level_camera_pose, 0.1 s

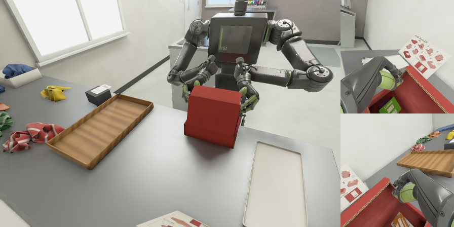R 76 421 652, -3 50 -87, -100 -7 -1, 1, tips 19 41 123, 25 60 127, 5 55 126, -10 43 56, -22 42 51. L 263 418 567, -65 46 -60, -66 6 75, 1, tips 18 -37 124, 24 -55 127, 6 -51 124, -10 -42 56, -22 -41 51. Base. Camera 1450, -3 60 80, 100 6 0
R519605413497550413400493499001t500500500i500500500m500500500r500500500l500500500 L566605392435546440434506575001t500500500i500500500m500500500r500500500l500500500 B500500500

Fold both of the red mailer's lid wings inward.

R523611417499540408401489496000t499517493i497482494m500490495l501499501 L566610397431536438436509577000t499481492i497514494m500506497
